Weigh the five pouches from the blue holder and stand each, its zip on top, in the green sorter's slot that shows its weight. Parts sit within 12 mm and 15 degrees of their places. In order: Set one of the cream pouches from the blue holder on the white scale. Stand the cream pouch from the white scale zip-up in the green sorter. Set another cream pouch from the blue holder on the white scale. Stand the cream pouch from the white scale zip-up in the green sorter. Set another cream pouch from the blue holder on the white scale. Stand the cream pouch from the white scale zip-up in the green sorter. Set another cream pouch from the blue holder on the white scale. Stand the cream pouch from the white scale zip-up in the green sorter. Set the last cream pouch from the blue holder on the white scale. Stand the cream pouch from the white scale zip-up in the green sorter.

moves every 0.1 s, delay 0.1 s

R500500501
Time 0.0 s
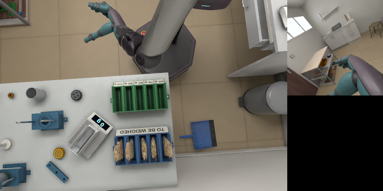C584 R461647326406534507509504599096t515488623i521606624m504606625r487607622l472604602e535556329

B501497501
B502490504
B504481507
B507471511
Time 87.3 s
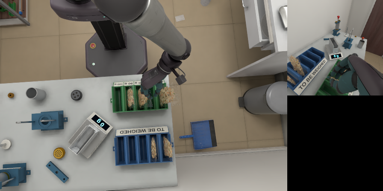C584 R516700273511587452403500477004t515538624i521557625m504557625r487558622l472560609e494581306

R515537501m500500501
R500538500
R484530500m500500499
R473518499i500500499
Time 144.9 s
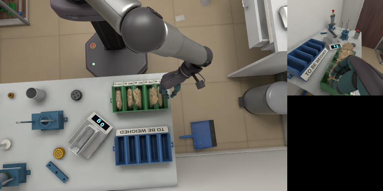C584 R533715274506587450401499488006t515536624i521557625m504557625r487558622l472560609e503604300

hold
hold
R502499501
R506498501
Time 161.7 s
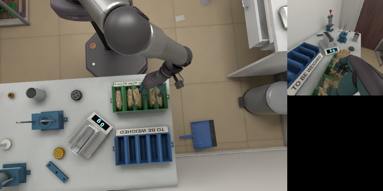C584 R515715274506587451401499488048t515515624i521578625m504578625r487579622l472581610e495597296

R503499501
R503499501
R503499501
R503499501
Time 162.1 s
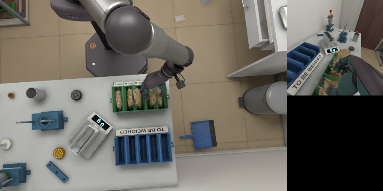C584 R516715274506587451401499488048t515515624i521578625m504578625r487579622l472581610e495597297

R503499501
R503499501
R503499501
hold
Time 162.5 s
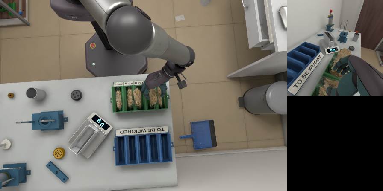C584 R517715274506587451401499488048t515515624i521578625m504578625r487579622l472581610e496598297

R501499501
hold
hold
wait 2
R499499501
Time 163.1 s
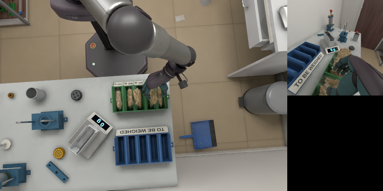C584 R518715274506587451401499488048t515515624i521578625m504578625r487579622l472581610e496598297

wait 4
R498499503
R497500506
R496500507
R495500506
R494499504
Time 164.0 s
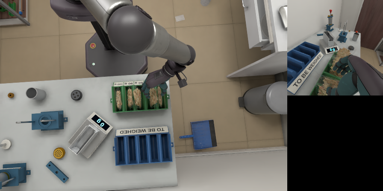C584 R517715275506587451401499488048t515515624i521578625m504578625r487579622l472581610e496598297

R493499503
R493499501
R493500501
R493500500
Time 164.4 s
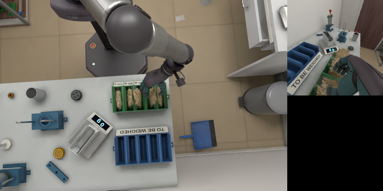C584 R515715276506587451401499488048t515515624i521578625m504578625r487579622l472581610e496597297

R492499501
R492499501
R493499501
hold
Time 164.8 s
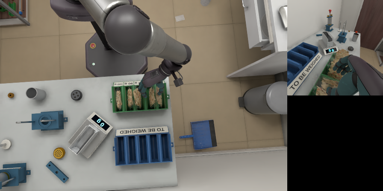C584 R513715276506587451401499488048t515515624i521578625m504578625r487579622l472581610e495597297

hold
hold
hold
hold
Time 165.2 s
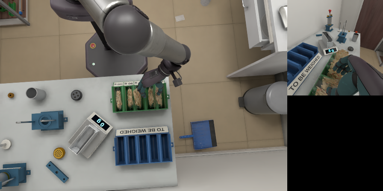C584 R513715276506587451401499488048t515515624i521578625m504578625r487579622l472581610e495596297

hold
hold
hold
hold
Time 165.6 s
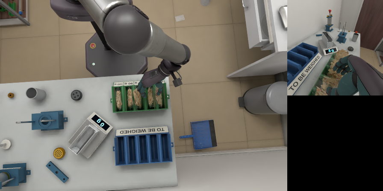C584 R513715276506587451401499488048t515515624i521578625m504578625r487579622l472581610e495596297

hold
hold
R501499501
R502499501
R504499501
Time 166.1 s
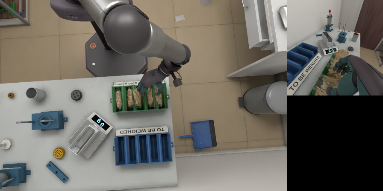C584 R513715276506587451401499488048t515515624i521578625m504578625r487579622l472581610e495596297

R504499501
R504499501
R503499501
R503499501
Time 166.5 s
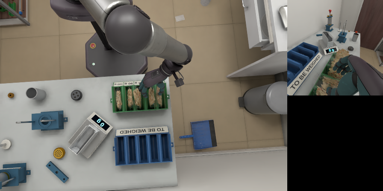C584 R515715276506587451401499488048t515515624i521578625m504578625r487579622l472581610e495597297

R504499502
R504499502
R504499502
R504499501
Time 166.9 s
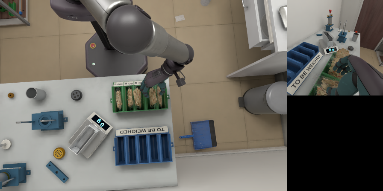C584 R516715276506587451401499488048t515515624i521578625m504578625r487579622l472581610e496597297

R504499501
R503499501
R502499501
hold
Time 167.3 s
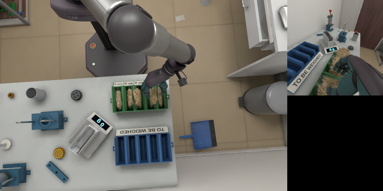C584 R517715276506587451401499488048t515515624i521578625m504578625r487579622l472581610e497598297

hold
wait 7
R499495501
R499490501
R500481501
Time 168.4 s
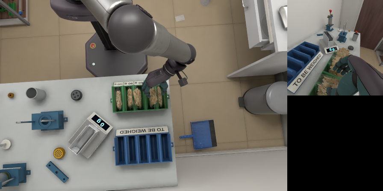C584 R518714276506587451401499488048t515515624i521578625m504578625r487579622l472581610e497598298

R500474501
R500469501
R499466501
R493466501500497500500
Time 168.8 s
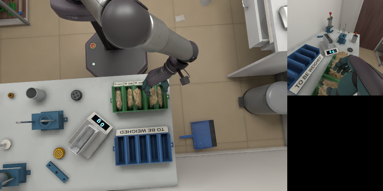C584 R518707276506587451401499488048t515515624i521578625m504578625r487579622l472581610e494592299

R485468502500494500500t500506500i500495500m500495500r500494500l500495500
R473472502500489500500l500491500e473467505
R464476503500485500500t500505500m500495500r500494500l500497500e469466506
R461481503500484500500t500504500i500496500m500495500r500496500l500496500
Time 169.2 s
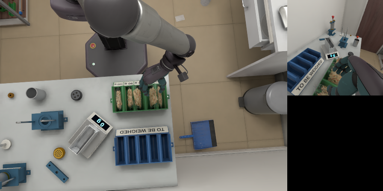C584 R513697276509587451402500480039t515520624i521574625m504574625r487573622l472574610e489583301

R464486504500485500500t500504500i500496500
R472491504500488500500i500499500m500499500
R480494503500492500500i500498500m500499500
R488497502t500503500m500498500
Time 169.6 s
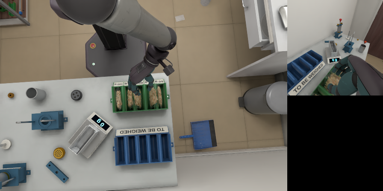C584 R503693277517587454406500465031t515524624i521571625m504570625r487570622l472572610e480574303

Rt499500500i500501500m500499500
Ri501500500
R498499501t500499500
Ri500499500
hold
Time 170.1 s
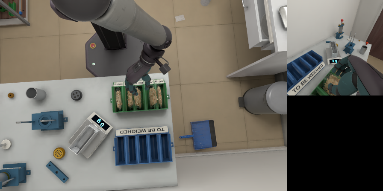C584 R501692278518587454407500463030t515524624i521570625m504569625r487570622l472572610e478572303

R499499501t500494500i500506500m500506500r500506500l501506500
R503501501500501500500t500491500i500509500m500509500r500509500l501509500
R508503501500504500500
R519506500500508500500
R529510500499512500500
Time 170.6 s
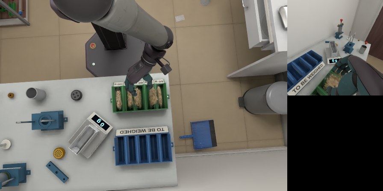C584 R503693277517587454406499465046t515516624i521578625m504578625r487579622l473580610e478573303

R538515499499516500500
R542521500500518499500
R535528500500515499500
R524533501500510499500
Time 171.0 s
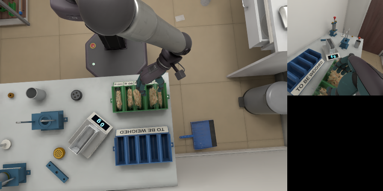C584 R514698277509587451402500481048t515516624i521578625m504578625r487579622l473581610e487581301

R511537501500505500500
R504537501
R499533501500501500500
R497525501
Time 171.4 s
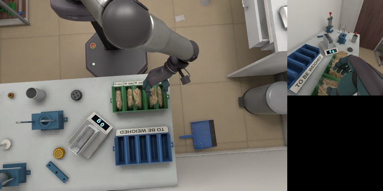C584 R518709277506587451401499488048t515516624i521578625m504578625r487579622l473581610e494593298

R495516501
R492508501
R491503500
R491500500
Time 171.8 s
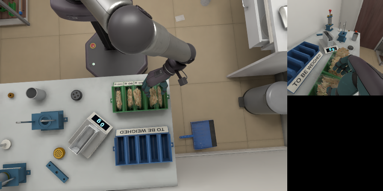C584 R517715277506587451401500488048t515516624i521578625m504578625r487579622l473581610e496598297

R492499500
R492499500
R492499501
R492500501
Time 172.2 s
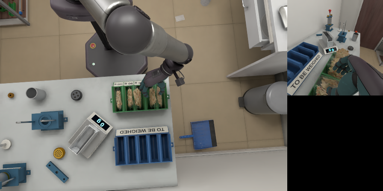C584 R515715276506587451401500488048t515515624i521578625m504578625r487579622l473581610e495597297

R493500501
R493500500
R494499500
R494499500
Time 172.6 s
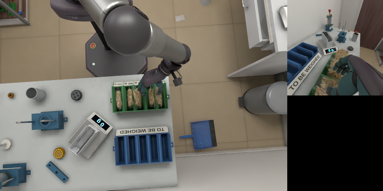C584 R513715276506587451401500488048t515515624i521578625m504578625r487579622l473581610e495597296

hold
hold
hold
hold
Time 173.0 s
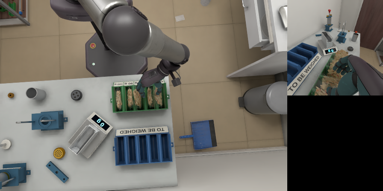C584 R512715276506587451401500488048t515515624i521578625m504578625r487579622l473581610e494596296

hold
hold
hold
hold
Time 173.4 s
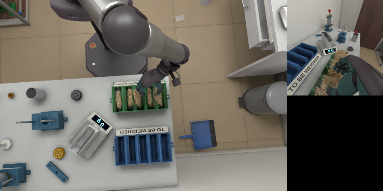C584 R512715276506587451401500488048t515515624i521578625m504578625r487579622l473581610e494596296

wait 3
R500499501
R501499501
R503499501
R504499502
R504499502
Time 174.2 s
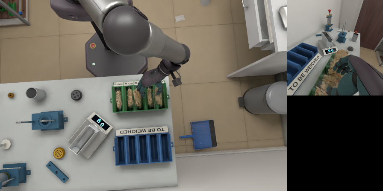C584 R513715276506587451401500488048t515515624i521578625m504578625r487579622l473581610e494597296

R504499501
R504499501
R504499501
R504499501
